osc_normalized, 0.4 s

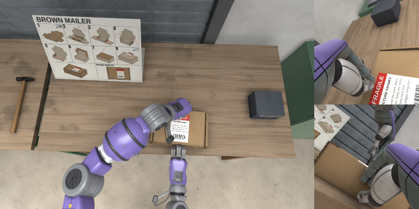R 539 6 891, 71 11 -69, 68 11 72, 18, tips 15 30 124, 21 63 126, 4 63 125, -12 63 122. L 677 17 969, 5 -5 -100, -75 66 -7, 0, tips 15 -42 123, 22 -51 126, 4 -50 125, -12 -51 122. Base. Camera 451 60 1784, 29 7 -95, 24 -97 0

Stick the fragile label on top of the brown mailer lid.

[0.009, 0.004, 0.000, 0.000, 0.000, 0.000, 0.63, 0.000, 0.000, 0.000, 0.000, 0.000, 0.000, 0.000, 0.000, 0.000, 0.000, 0.000, 0.000, 0.005, -0.001, 0.006, 0.000, 0.000, 0.000, 0.99, 0.000, 0.000, 0.000, 0.000, 0.000, 0.000, 0.000, 0.000, 0.000, 0.000, 0.000, 0.000, 0.000, 0.000, 0.000]
